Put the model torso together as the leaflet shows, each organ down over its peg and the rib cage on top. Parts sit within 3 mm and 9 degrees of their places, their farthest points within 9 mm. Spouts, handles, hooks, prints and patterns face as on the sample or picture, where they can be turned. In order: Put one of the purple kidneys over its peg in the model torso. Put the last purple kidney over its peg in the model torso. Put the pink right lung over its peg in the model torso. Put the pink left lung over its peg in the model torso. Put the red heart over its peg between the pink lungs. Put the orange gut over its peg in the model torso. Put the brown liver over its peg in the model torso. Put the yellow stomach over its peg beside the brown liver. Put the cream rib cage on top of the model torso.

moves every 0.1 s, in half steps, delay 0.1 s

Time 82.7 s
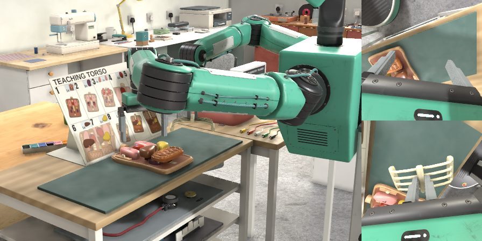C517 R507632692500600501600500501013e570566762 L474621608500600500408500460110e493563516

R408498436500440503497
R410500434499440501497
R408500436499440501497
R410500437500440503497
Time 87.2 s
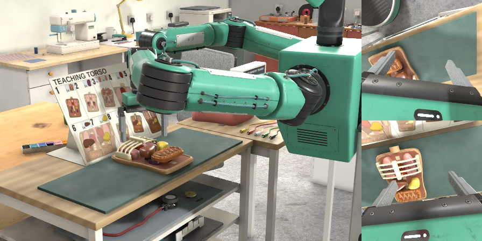C517 R478618681499600501560500580110e549565740 L475621608500600500408500460110e493562516

R512486513
hold
hold
hold
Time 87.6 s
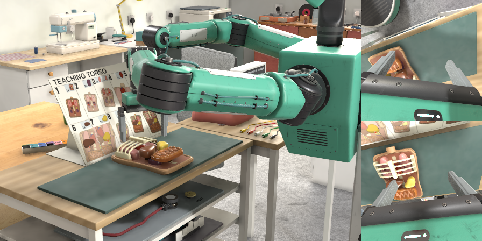C517 R480616684499600501560500580110e552563743 L474621608500600500408500460110e493562516

hold
hold
hold
hold
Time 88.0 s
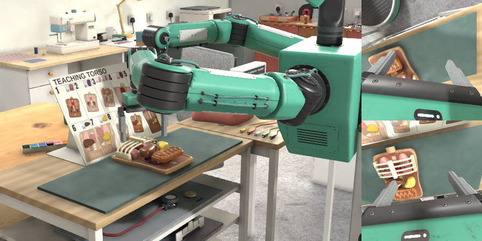C517 R480616684499600501560500580110e552563743 L474621608500600500408500460110e493562516

hold
hold
hold
hold
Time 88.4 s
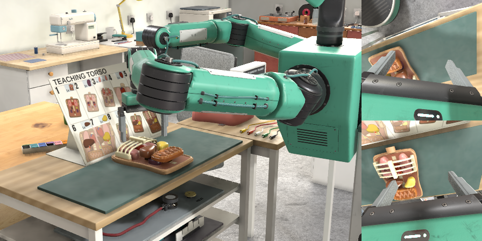C517 R480616684499600501560500580110e551563743 L474621608500600500408500460110e493562516

done
